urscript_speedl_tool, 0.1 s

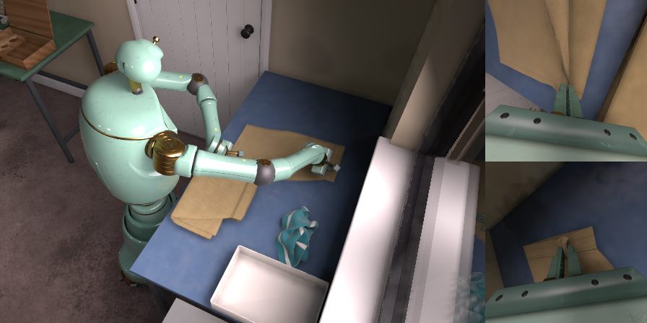R 376 1300 1031, 50 81 29, -36 50 -79, 8. L -65 1300 1078, 20 88 43, -36 47 -80, 3. Base. Camera 1338, 0 77 63, 100 0 0

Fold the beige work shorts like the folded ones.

speedl(in_tool([0.004, 0.017, 0.000, 0.00, 0.00, 0.00]), a=5) # right
rq_move(245) # right
speedl(in_tool([-0.004, 0.029, -0.008, 0.00, 0.00, 0.00]), a=5) # left
rq_move(243) # left
set_base([0.000, 0.000, 0.00])
